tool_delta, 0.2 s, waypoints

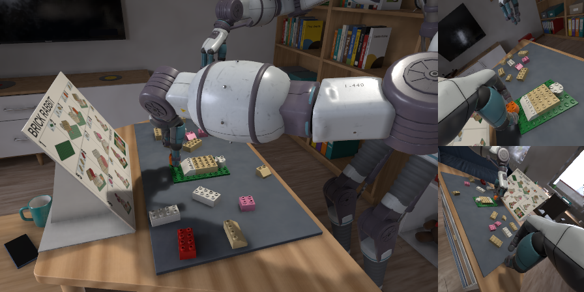R -16 289 1142, 0 100 0, -64 0 -77, 4, tips 21 40 153, 24 75 155, 8 54 93. L -120 401 706, 0 100 4, 28 4 -96, 13, tips 22 -34 153, 24 -80 155, 9 -55 79. Camera 471, 0 47 88, 100 -1 0

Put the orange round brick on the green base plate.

R500500500t500500500i500500500m500500500 L501501510500499502487t502482495i502517495m500500500
